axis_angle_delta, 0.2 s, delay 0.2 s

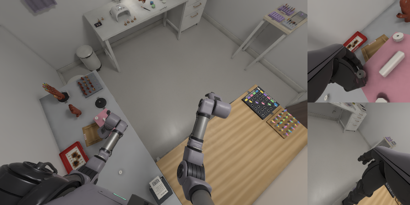R 597 -185 315, 0 0 -100, 100 0 0, 96, tips 15 -12 123, 26 105 124, 5 106 125, -16 106 122, -40 102 103. L 199 388 134, 1 -1 -100, 80 -60 1, 22, tips 15 -27 124, 22 -65 125, 5 -64 125, -11 -40 66, -27 -37 59. Base. Camera 212 21 1052, 34 14 -93, 38 -93 0

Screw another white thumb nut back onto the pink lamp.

right position: 0.0 0.0 0.0
left position: 0.0 0.0 0.0; gripper: 1.7; thumb: 0.0 -0.2 0.0; index: 0.0 0.4 0.0; middle: 0.0 0.7 0.0; ring: 0.0 0.0 -0.1; little: 0.0 0.0 0.0
base: 0.0 0.0 0.0
